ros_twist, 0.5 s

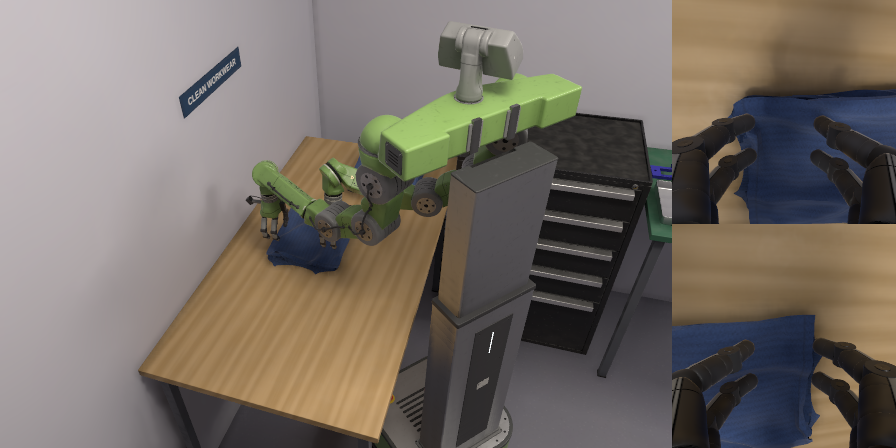R 413 189 97, -9 12 -99, -67 73 15, 54, tips 18 -35 147, 18 35 147, -18 35 147, -18 -35 147. L 564 330 96, 5 -6 -100, 67 -74 8, 54, tips 19 35 146, 18 -35 147, -18 -35 147, -18 35 147. Base. Camera -866 847 1344, 68 -36 -63, -50 -87 -4

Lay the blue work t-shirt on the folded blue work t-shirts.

right_twist: {linear: {x: 0.071, y: -0.076, z: -0.001}, angular: {x: -0.05, y: -0.02, z: 0.00}}
right_gripper: {position: 0.054}
right_thumb: {thumb_x: 0.000, thumb_y: 0.000, thumb_z: 0.000}
right_index: {index_x: 0.000, index_y: 0.000, index_z: 0.000}
right_middle: {middle_x: 0.000, middle_y: 0.000, middle_z: 0.000}
right_ring: {ring_x: 0.000, ring_y: 0.000, ring_z: 0.000}
left_twist: {linear: {x: 0.069, y: -0.074, z: 0.000}, angular: {x: 0.08, y: 0.08, z: 0.00}}
left_gripper: {position: 0.054}
left_thumb: {thumb_x: 0.000, thumb_y: 0.000, thumb_z: 0.000}
left_index: {index_x: 0.000, index_y: 0.000, index_z: 0.000}
left_middle: {middle_x: 0.000, middle_y: 0.000, middle_z: 0.000}
left_ring: {ring_x: 0.000, ring_y: 0.000, ring_z: 0.000}
cmd_vel: {linear: {x: 0.000, y: 0.000}, angular: {z: 0.000}}
